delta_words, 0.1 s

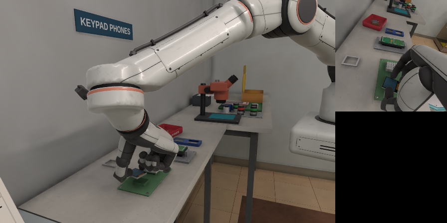R -85 277 529, -27 94 21, 62 0 78, 14, tips 24 40 154, 25 89 156, 9 61 99, -14 57 88, -30 57 80. Base. Camera 1070, 0 21 98, 100 2 0

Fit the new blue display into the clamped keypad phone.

R right 4 up 17 away 14 ccw 1 close 14t501507497i501493497m500500496r500501496l500501497 B500500500
